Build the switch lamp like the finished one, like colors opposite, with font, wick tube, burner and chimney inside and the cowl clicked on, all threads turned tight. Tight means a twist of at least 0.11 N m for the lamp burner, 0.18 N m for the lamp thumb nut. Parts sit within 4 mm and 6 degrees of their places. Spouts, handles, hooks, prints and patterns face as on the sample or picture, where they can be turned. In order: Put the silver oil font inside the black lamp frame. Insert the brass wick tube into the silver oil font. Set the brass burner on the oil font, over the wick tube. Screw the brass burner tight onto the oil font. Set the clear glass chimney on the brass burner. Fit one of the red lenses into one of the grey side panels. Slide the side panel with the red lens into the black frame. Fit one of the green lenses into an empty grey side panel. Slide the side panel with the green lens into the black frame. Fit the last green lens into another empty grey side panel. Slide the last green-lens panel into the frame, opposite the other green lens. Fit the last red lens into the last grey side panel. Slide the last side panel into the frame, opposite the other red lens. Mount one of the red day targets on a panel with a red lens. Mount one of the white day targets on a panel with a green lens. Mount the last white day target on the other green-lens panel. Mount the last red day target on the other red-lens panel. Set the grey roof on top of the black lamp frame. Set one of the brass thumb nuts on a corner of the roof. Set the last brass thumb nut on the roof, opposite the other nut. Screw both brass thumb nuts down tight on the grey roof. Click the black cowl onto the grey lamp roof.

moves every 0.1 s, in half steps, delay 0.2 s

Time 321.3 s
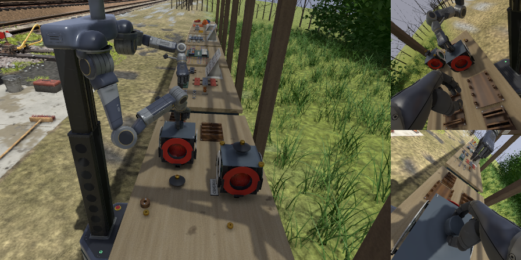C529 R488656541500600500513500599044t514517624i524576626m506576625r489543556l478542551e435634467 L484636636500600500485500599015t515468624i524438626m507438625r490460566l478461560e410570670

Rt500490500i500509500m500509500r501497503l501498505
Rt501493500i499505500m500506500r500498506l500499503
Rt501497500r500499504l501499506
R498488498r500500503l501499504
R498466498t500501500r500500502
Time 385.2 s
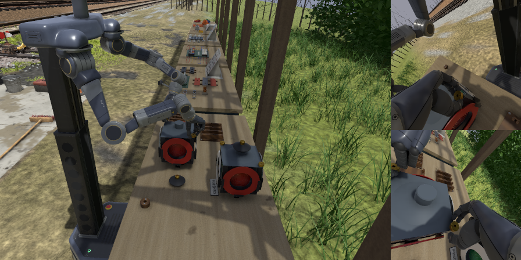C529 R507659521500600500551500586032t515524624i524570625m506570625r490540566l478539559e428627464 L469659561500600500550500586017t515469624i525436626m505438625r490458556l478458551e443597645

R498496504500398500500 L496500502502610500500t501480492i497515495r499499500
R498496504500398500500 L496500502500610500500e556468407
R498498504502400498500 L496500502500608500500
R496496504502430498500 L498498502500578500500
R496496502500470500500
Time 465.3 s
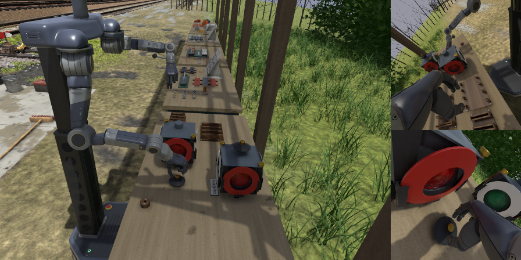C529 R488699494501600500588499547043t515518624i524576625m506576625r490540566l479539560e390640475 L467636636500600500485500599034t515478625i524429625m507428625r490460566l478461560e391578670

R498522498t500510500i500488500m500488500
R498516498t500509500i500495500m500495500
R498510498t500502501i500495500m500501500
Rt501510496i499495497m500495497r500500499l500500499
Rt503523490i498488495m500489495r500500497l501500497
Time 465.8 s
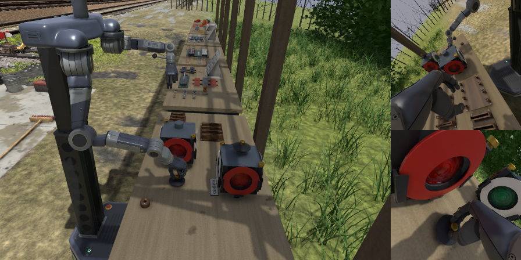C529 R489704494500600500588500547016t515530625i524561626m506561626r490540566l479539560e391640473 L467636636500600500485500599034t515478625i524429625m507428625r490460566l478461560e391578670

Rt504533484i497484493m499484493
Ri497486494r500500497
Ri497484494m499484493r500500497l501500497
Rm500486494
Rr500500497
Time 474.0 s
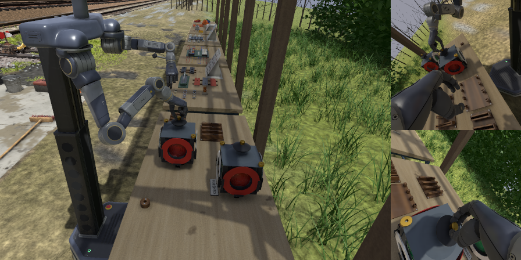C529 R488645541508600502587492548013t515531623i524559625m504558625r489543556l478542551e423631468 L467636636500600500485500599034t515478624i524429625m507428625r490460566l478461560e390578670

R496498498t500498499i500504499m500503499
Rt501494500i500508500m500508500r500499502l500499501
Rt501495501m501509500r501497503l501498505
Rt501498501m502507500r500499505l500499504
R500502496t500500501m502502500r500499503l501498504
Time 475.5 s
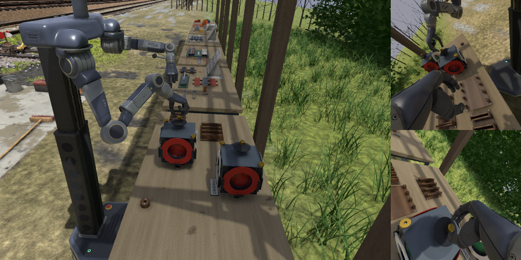C529 R487640541508600502587492548030t515524624i524569625m506569625r490541565l478539560e425630468 L467636636500600500485500599034t515478625i524429625m507428625r490460566l478461560e390578670

R439458443
R425472431
R421476426
R431480437
R449484453
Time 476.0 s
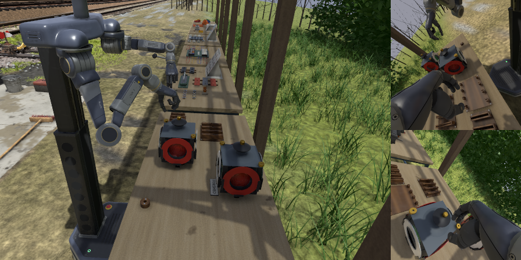C529 R474628528509600503587491548030t515524624i524569625m506569625r490541566l478539560e421630463 L467636636500600500485500599034t515478625i524429625m507428625r490460566l478461560e390578670

R469492471
R486498486
hold
hold
hold
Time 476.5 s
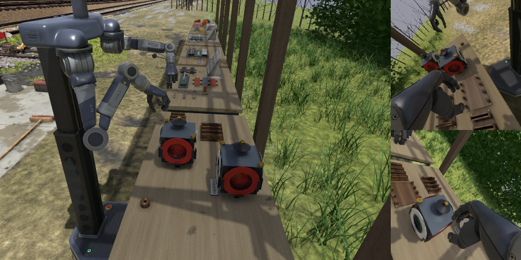C529 R464625520509600502587491548030t515524624i524569625m506569625r490541566l478539560e409634462 L467636636500600500485500599034t515478624i524429625m507428625r490460566l478461560e391578670

hold
hold
R496498498
hold
hold
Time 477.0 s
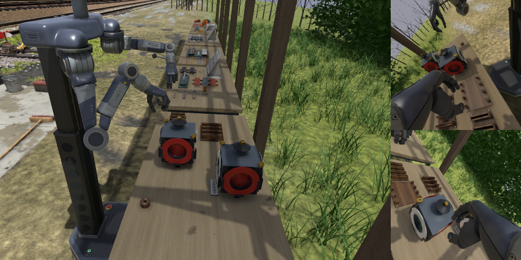C529 R464625520508600502587492548030t515524624i524569625m506569625r490541566l478539560e410634462 L467636636500600500485500599034t515478625i524429625m507428625r490460566l478461560e391578670

hold
hold
hold
hold
hold
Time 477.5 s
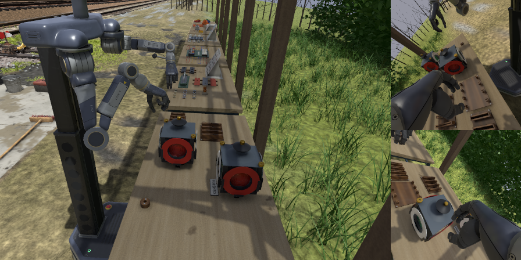C529 R464625520508600502587492548030t515524624i524569625m506569625r490541566l478539560e410634462 L467636636500600500485500599034t515478624i524429625m507428625r490460566l478461560e391578670

done
